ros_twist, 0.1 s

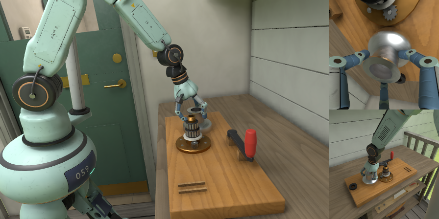R 417 273 103, 28 17 -95, -84 52 -15, 66, tips 0 -42 146, 35 20 146, -35 20 146. Camera 587 -465 414, -36 87 -34, 93 34 -11

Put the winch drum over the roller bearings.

twist: {linear: {x: 0.000, y: 0.000, z: 0.000}, angular: {x: 0.00, y: 0.00, z: 0.00}}
gripper: {position: 0.049}
thumb: {thumb_x: 0.000, thumb_y: 0.027, thumb_z: 0.002}
index: {index_x: -0.029, index_y: -0.020, index_z: 0.003}
middle: {middle_x: 0.030, middle_y: -0.020, middle_z: 0.003}
